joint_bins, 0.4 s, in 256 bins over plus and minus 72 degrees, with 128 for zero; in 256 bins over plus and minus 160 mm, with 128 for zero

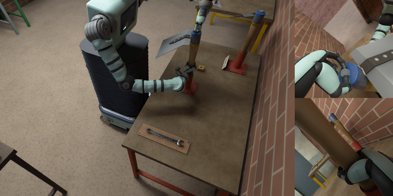R joints 36 15 -24 72 131 -63 17, 496 35 845, -47 88 0, 88 47 0, 0, tips 13 39 102, 18 47 102, 4 38 103. L joints 97 45 -57 88 129 -85 9, 517 1 1077, 0 1 -100, -16 99 1, 4, tips 13 -27 90, 20 -51 92, 5 -36 56. Torso joints 205. Base. Camera 674 -906 1657, -28 56 -78, 91 42 -3

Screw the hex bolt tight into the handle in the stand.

128 128 128 128 128 128 128 0 128 128 128 128 128 128 128 128 128 133 106 132 84 179 71 72 0 130 128 129 128 128 128 128 128 127 128 128 128 128
